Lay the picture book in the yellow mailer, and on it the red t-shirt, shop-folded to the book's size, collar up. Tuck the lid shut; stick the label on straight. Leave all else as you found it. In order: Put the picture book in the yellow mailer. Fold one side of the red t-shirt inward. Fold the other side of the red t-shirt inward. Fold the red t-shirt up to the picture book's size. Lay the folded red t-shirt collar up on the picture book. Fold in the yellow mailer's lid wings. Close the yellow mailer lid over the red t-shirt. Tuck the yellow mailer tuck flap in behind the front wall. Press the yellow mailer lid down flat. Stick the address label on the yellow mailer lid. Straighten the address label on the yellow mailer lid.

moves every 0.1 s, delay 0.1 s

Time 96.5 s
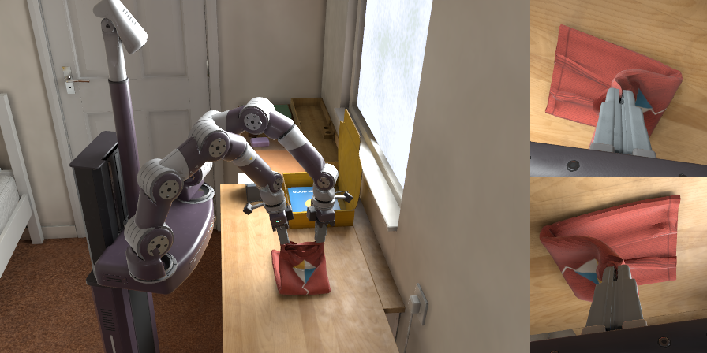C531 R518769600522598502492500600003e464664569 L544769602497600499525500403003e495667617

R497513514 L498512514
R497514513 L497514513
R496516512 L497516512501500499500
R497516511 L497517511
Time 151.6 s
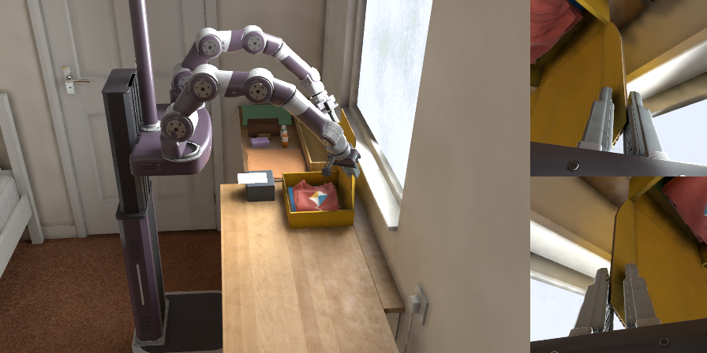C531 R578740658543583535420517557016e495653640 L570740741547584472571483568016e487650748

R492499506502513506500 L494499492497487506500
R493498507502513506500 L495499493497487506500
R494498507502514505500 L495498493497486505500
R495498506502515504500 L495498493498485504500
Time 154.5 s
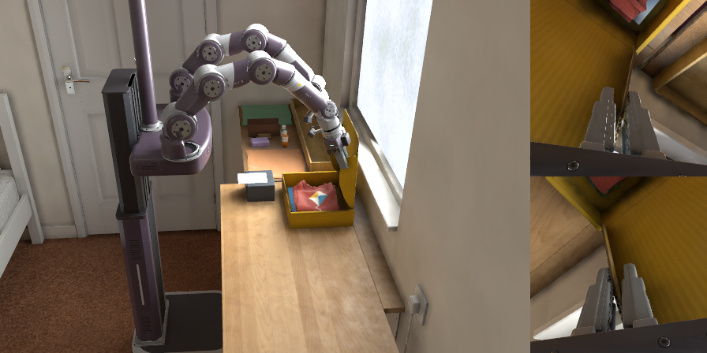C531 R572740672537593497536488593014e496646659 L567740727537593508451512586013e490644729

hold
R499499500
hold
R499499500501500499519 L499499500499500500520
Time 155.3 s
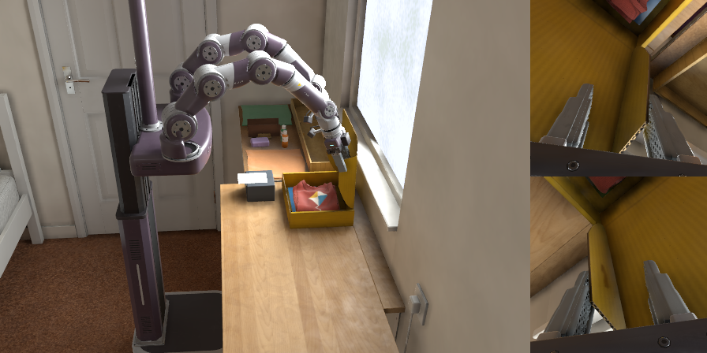C531 R572740672537593498536488593052e496646659 L567740727536593508450512586053e491644729

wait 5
L498499499501501499500
R498499501500499500500 L498499499501502499500
R498498502499497500500 L498499498501503500500
R499498502499495499500 L499498498501505500500
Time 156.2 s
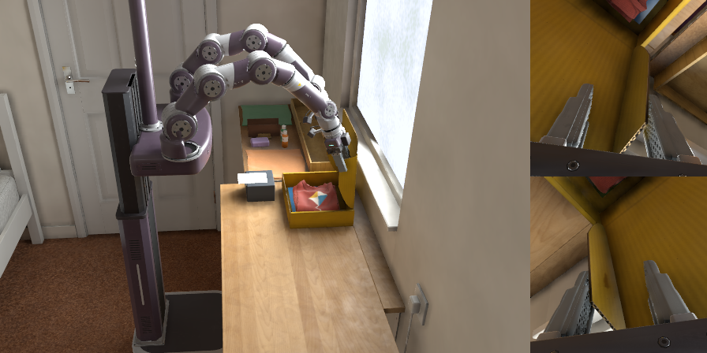C531 R572740672537593498535488593052e496646659 L566740727537593508452512587053e490644729

R499497503499493499500 L499497498501507500500
R498497503498492499503 L498497497502509499500
R498497503498490499500 L498497497503511499500
R497497503498488499500 L498497496503512499503
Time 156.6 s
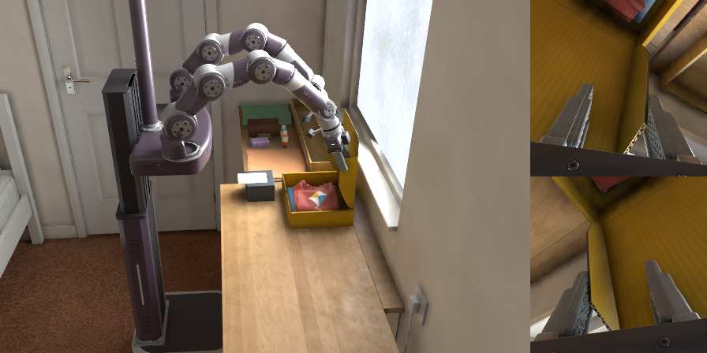C531 R572739673538592499525490596055e495645659 L566740726538592506461510592053e490644729

R497497503498487500500 L497497496501513500500
R496498502499487501500 L496498496500514501500
R495499501501487502500 L495499498499514502500
R494499500501486501500 L494499499499514502500
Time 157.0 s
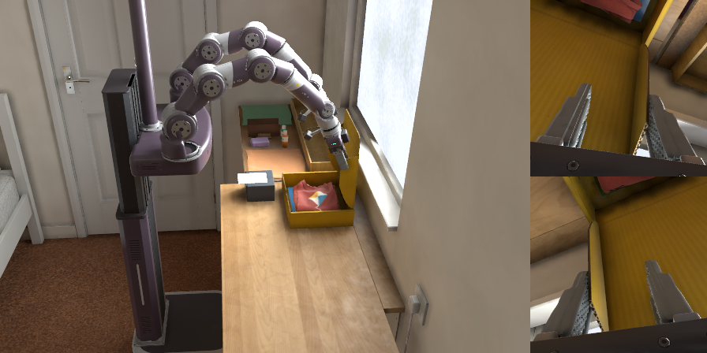C531 R572739674538592504506493600055e495644658 L566739725539592501481507598056e489642730

R494499500500486500500 L494499499500514501500
R494499499499486500500 L495499500500514500500
R494499498499486500500 L494500501501514499500
R494499498499486500503 L493500501501514499500
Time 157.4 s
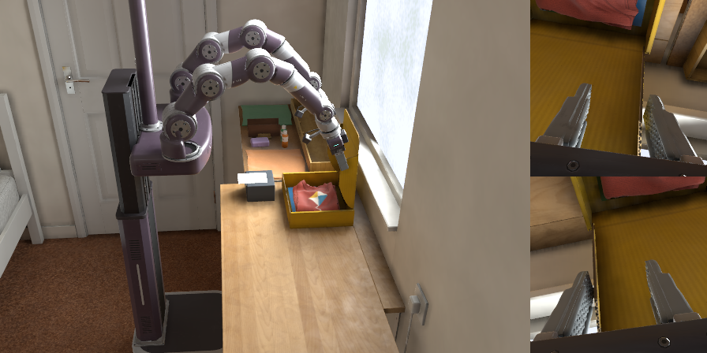C531 R570739674535593512485493599055e495643656 L564739725536593492502507600056e489641732

R494500498499486499500 L493500501501514499500
R494500498499486499500 L494500502502514499500
R494500497498485499500 L493500502502515499500
R494500497498485498500 L494500501501515499503
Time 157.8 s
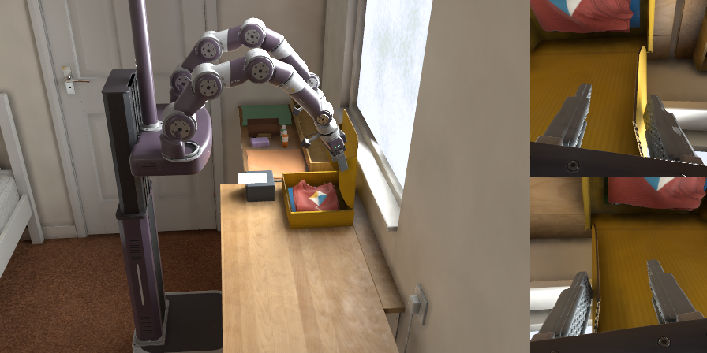C531 R567739673533593518464494593059e494642653 L561739725536592487523505597056e488641735

R494500498499486498500 L494500502501514498500
R494500498499486498500 L494500502501514498500
R494500497499486498500 L494499502502515498500
R494500497499486498500 L494499502502514498500
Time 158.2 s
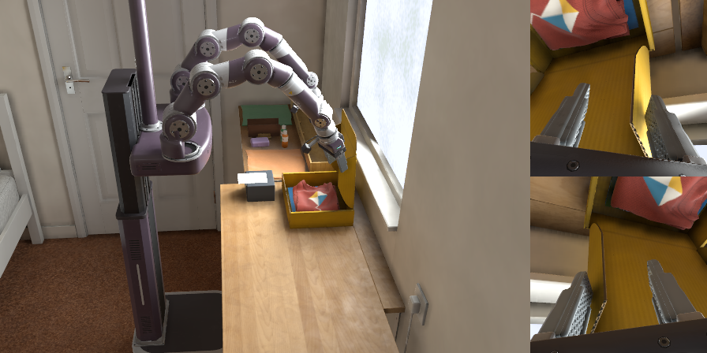C531 R565740672531592523444498583059e493642651 L559740726535592481544502590059e487641737

R494500497499486498500 L494500503501514498500
R495500497499486497500 L495500503501514497500
R495500497499486497500 L495500502501514497500
R494500496499486497500 L494500503501514497497
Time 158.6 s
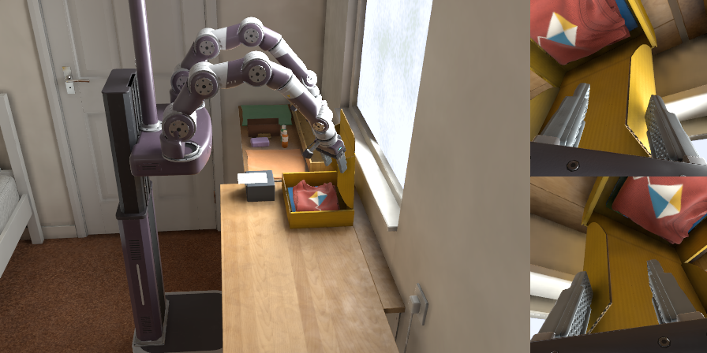C531 R564740671529591528428502569059e493643649 L557740727533591476562498578059e486641739

R494500496499486497500 L494500503501514497500
R495500497500486497500 L494500502501514497500
R496500497500486496500 L495500503501514496500
R496501497499486496497 L495501503501514496500
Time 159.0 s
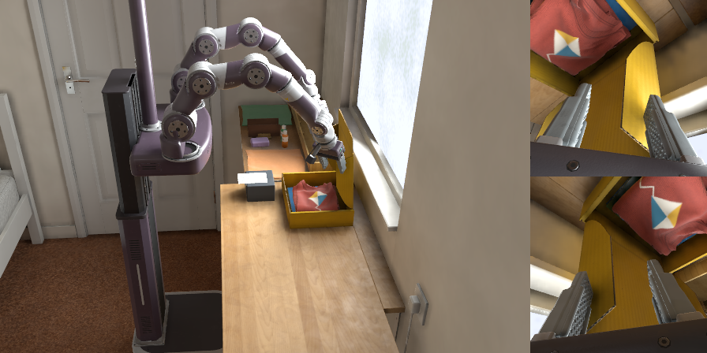C531 R562740669527590533415506552059e492644646 L555740729532590470577494563056e485642742

R496501497499487496500 L495501502501514496500
R495501497500487496500 L496501503501514496500
R496501497500486496500 L496501503501513496500
R496501497499486496497 L495501503501513496496
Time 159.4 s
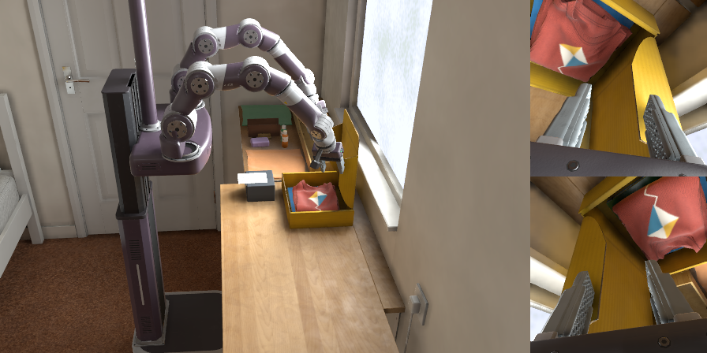C531 R561741667525589538407512533056e492646644 L554741730530589465588488545056e485644744

R496501496499487497500 L496501503501514496500
R496501496500486497497 L495502503501514497500
R496502496500486496500 L495501503501513497500
R496502496500487496500 L495501504500513496495
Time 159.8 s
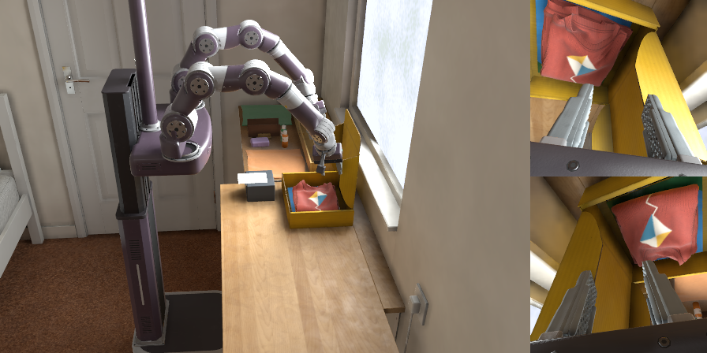C531 R559742666521588543402518512050e493648642 L552742731527588460595482526052e485646746

R495502497500488497500 L495502503500512496500
R493502498501490497496 L493503502500511497500e504504504
R489504499501493499500 L489504500499507499500e502502504
R486505499501496501500 L486505499499503501496e500501502
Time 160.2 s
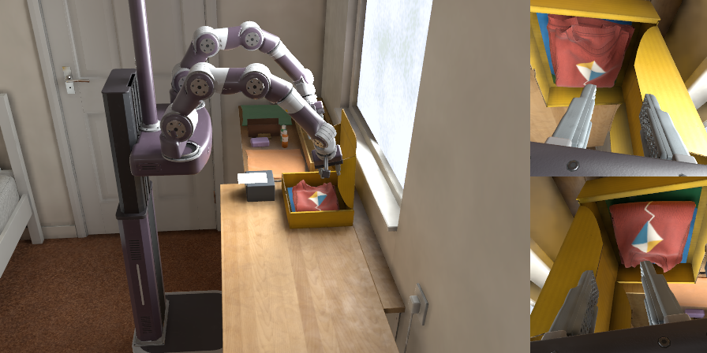C531 R558743664518586547403523495046e493649639 L550743733525586456597476508047e485647749

R486505499501498502500 L486505499499502502500e499502502
R488504500501499502497 L488504500e500502502
R490504500 L491504500499501501500e500502502
R493503500500499501500 L494503500499501501500e502503500
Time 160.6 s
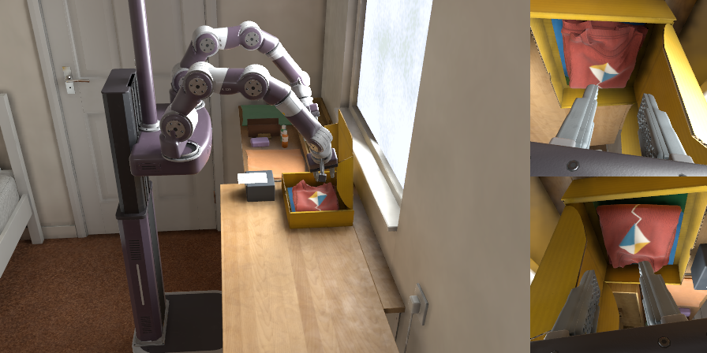C531 R552745664514586549403521491043e492650639 L545746732521586454597478505043e485647750

R495502500 L495502500e501502501
Le501501500
R498499499
hold
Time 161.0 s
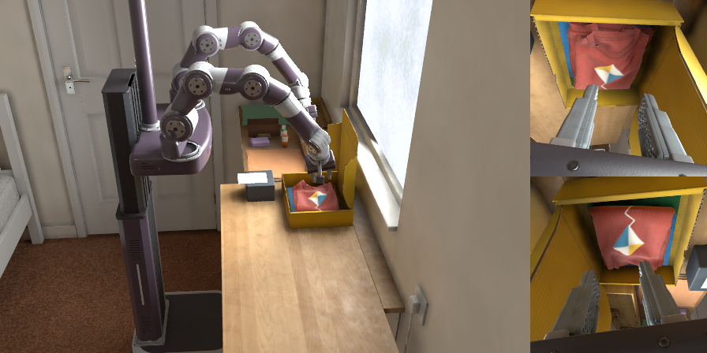C531 R551747664513586549403520490043e492650638 L544747733520586453598479504043e485648750

hold
hold
R499499500501501500500 L499499500500499501500
R499499500501502501500 L499499500500498501500
R500498499501504502500 L499498500499497502500
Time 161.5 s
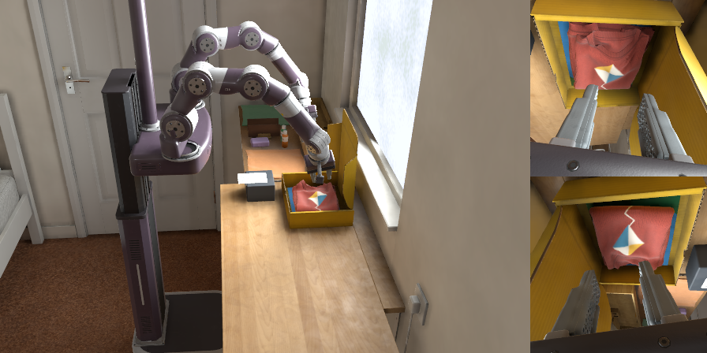C531 R551747663513586549403520491043e492650638 L544747733520586453598480504043e485648750

R500498499501505503500 L499498500498495503500
R500497499501507504500 L500498501498492503500
R500497499501510504503 L500497502498490504500
R501496498502512505500 L500496503497488505500
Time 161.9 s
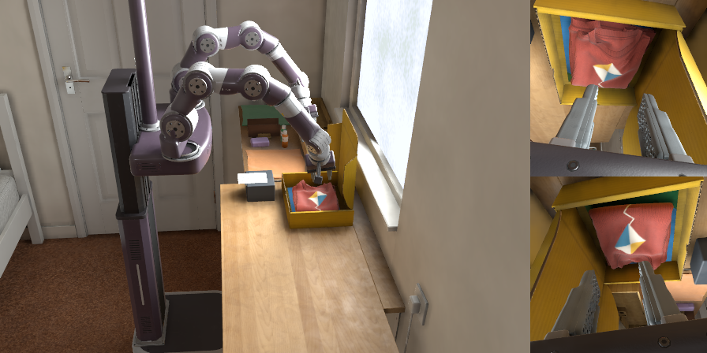C531 R551746663513586550401516499043e492650638 L544746733520586452598484513043e485648750

R501496498503513506500 L501496503497487506503
R502496497503514507500 L501496503497486507500
R502496496502515507500 L501496503497485507500
R502496496502515507500 L502496504496485507500
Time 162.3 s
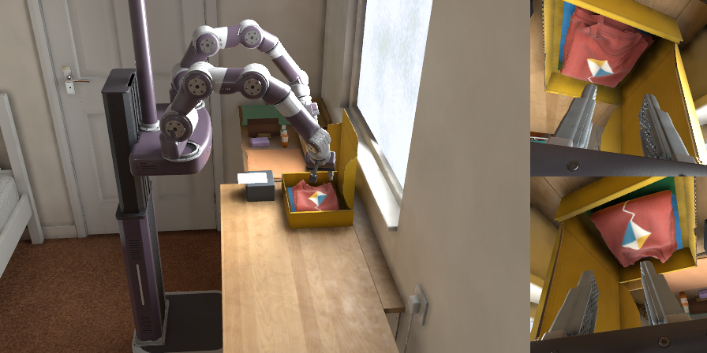C531 R552745662515585550402506519046e492649637 L545745734522585453594494533046e485646751

R502495496503515507500 L502495504496485507500
R502496497503515507500 L502495504497486507500
R503496496503515507503 L502496504497486507503
R503495496503514507500 L502496504496485507500
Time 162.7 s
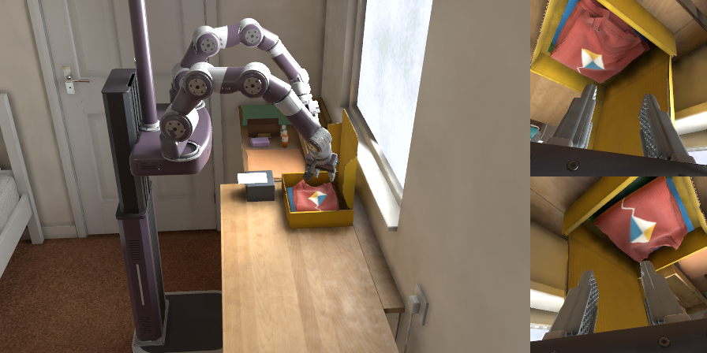C531 R554743661517585549409494542046e492647637 L546743736523585453584506553046e485645752

R502496496503514507500 L502496504496485506500
R503496495503515507500 L502495505496485506500
R504495495503515507500 L503495506496486507500
R504495495503515507500 L503495506496486507500
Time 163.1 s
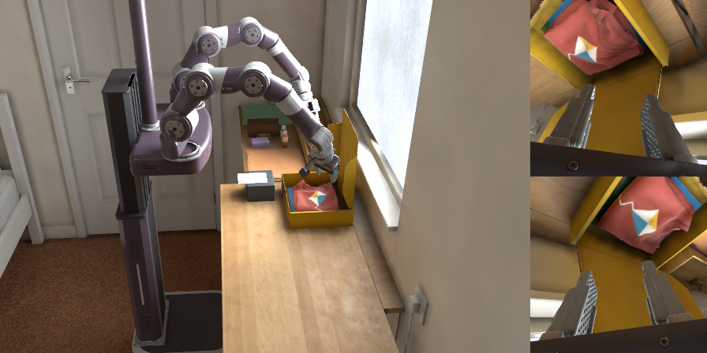C531 R555742658519585549422482560049e493646636 L547742738525585454569518571049e485644752

R504495494503514507503 L504495507496485507503
R504495494504514507500 L504495507496485507500
R505495493504515507500 L504495507496485506500
R505495493503515507500 L504495507496485506500
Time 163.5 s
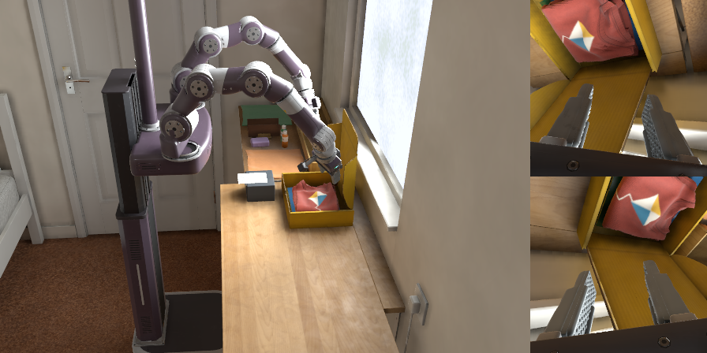C531 R558740656520585549440471575052e493646634 L549740741526585454549529582052e485644754

R505495494503515506500 L503495507495485506500
R505495494504515506500 L504495507495486506500
R505495494504515507503 L504496506496486507500
R505496495503515507500 L505496506496485507503
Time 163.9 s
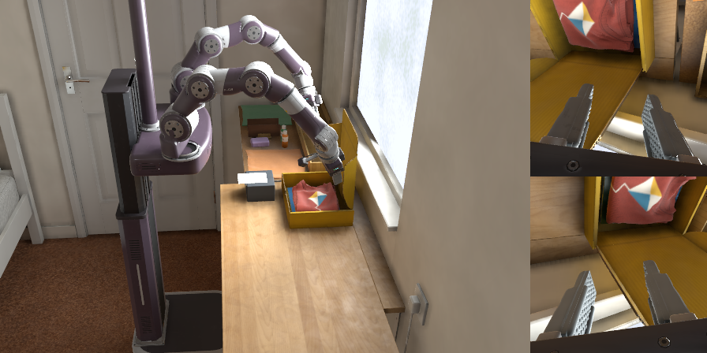C531 R560738653522585549463461584052e494646633 L552738744528584454525539588052e485644756

R505496495503514507500 L505496505496485506500
R505496495504514507500 L504496505495486506500
R506496495505515507500 L505495506495486506500
R506496496504515506500 L505496506495485506500
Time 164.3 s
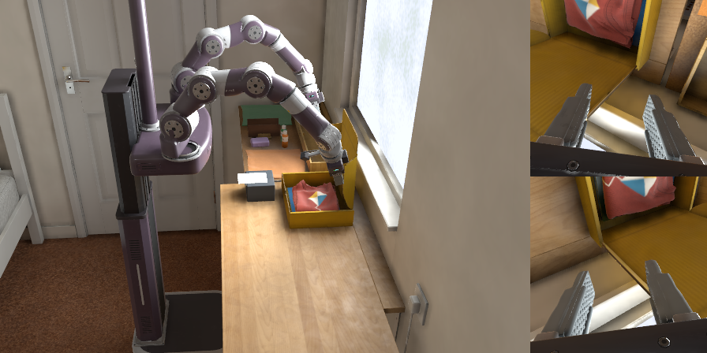C531 R563737651523585548487454588055e495646632 L554737747530584455501547588055e486644757

R506496496504515506503 L505496505495485507500
R506495496504514507500 L505496505495486507503
R506496496504514507500 L506496505495486506500
R507497496504515506500 L506497505495485506500
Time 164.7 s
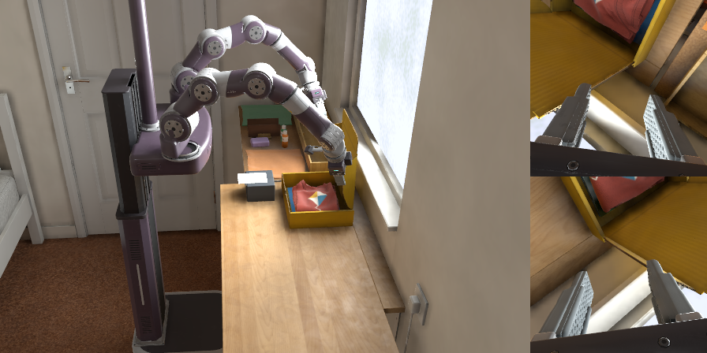C531 R566735649525584548512448585058e496646631 L557735749531584456476552582058e487644758

R507497496505515506500 L506497504495485506500
R506497497505515507500 L506497503495485506500
R506498498504515507503 L506498503495485506500
R507498499504514506500 L507498502495486506503
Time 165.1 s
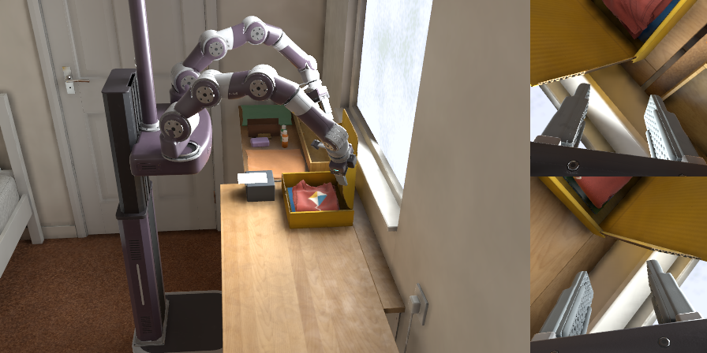C531 R570734647527584548537446575058e498647630 L560735751533584456453555569058e488645759

R506499500505514506500 L506498501495486506500
R507498500505515507500 L506499500495486506500
R507498501504514507500 L507499500495486506500
R506499502505514506500 L507499499494485506500
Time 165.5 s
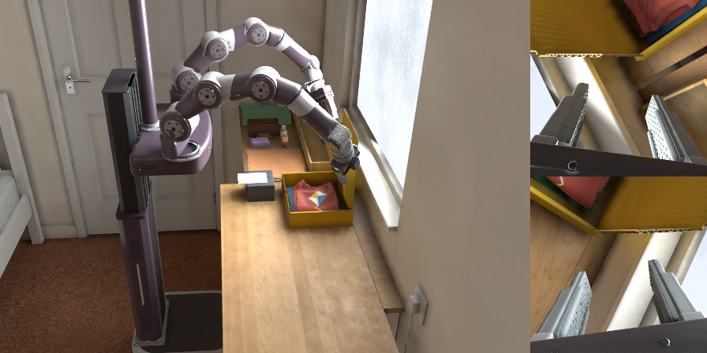C531 R573734647528584547558446561061e499648630 L564734752534584457434554552061e489647759

R506499502505515506503 L507498499494485505500
R507499502505515507500 L506499498494485506500
R507499502505514506500 L506499498495486506503
R506499503505514506500 L507498497495486506500
